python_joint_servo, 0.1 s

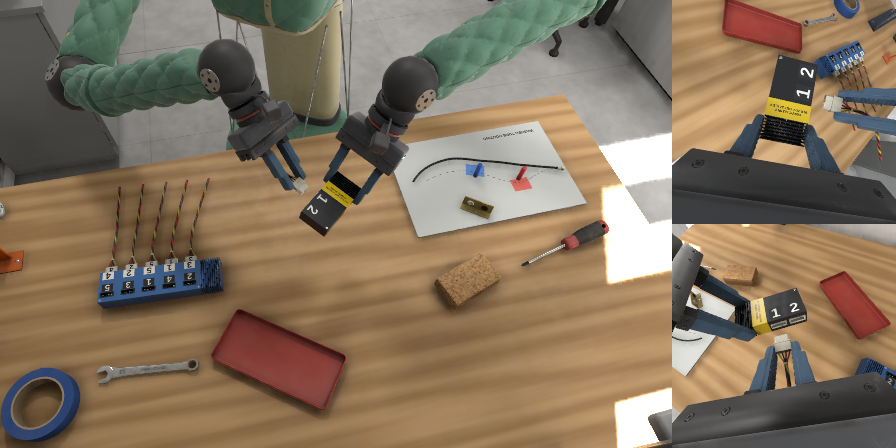R joints 68 1 -61 99 -124 81 10, 700 347 174, 26 60 -76, 95 -30 8, 21. L joints -19 103 17 125 -87 45 30, 671 434 156, 50 -31 -81, -24 -95 22, 55. Torso joints 539. Camera 1148 578 860, -49 -16 -86, -35 94 2
right.servo_j([1.185, 0.020, -1.065, 1.732, -2.159, 1.407, 0.179])
right.gripper.move(0.021)
left.servo_j([-0.327, 1.797, 0.296, 2.175, -1.511, 0.794, 0.523])
left.gripper.move(0.055)
torso.move(0.539)

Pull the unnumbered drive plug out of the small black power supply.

right.servo_j([1.183, 0.042, -1.059, 1.762, -2.148, 1.417, 0.184])
right.gripper.move(0.001)
left.servo_j([-0.325, 1.794, 0.296, 2.176, -1.512, 0.793, 0.522])
left.gripper.move(0.045)
